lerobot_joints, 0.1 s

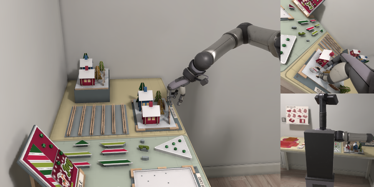R joints 58 89 107 127 -133 -56 64, 440 -284 101, 1 2 -100, 98 -19 1, 7, tips 13 25 105, 13 54 106, 5 37 62, -8 34 55. Torso joints 785. Base. Camera 721 683 614, -13 -89 -43, -99 14 1
{"j1.pos": 57.7, "j2.pos": 89.0, "j3.pos": 106.7, "j4.pos": 127.1, "j5.pos": -133.2, "j6.pos": -55.8, "j7.pos": 63.9, "grip.pos": 9, "thumb_x.pos": 12.9, "thumb_y.pos": 25.0, "thumb_z.pos": 104.7, "index_x.pos": 12.8, "index_y.pos": 53.5, "index_z.pos": 105.7, "middle_x.pos": 5.3, "middle_y.pos": 36.5, "middle_z.pos": 62.2, "ring_x.pos": -8.2, "ring_y.pos": 33.9, "ring_z.pos": 55.4, "t1.pos": 784.5, "forward.pos": 0.0, "left.pos": 0.0, "turn_left.pos": 0.0}

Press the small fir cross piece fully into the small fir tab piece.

{"j1.pos": 58.8, "j2.pos": 89.4, "j3.pos": 107.6, "j4.pos": 127.4, "j5.pos": -131.1, "j6.pos": -56.9, "j7.pos": 62.5, "grip.pos": 18, "thumb_x.pos": 12.9, "thumb_y.pos": 17.5, "thumb_z.pos": 104.7, "index_x.pos": 12.8, "index_y.pos": 61.0, "index_z.pos": 105.7, "middle_x.pos": 5.3, "middle_y.pos": 36.4, "middle_z.pos": 62.2, "ring_x.pos": -8.2, "ring_y.pos": 34.1, "ring_z.pos": 54.9, "t1.pos": 784.6, "forward.pos": 0.0, "left.pos": 0.0, "turn_left.pos": 0.0}
